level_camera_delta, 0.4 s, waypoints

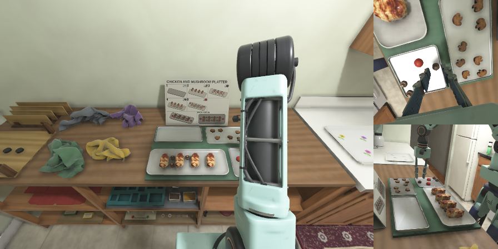R 306 615 501, 0 100 0, 0 0 100, 36. Base. Camera 1569, 0 68 73, 100 0 0

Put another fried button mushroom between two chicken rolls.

R499510501500500500500 B500500500
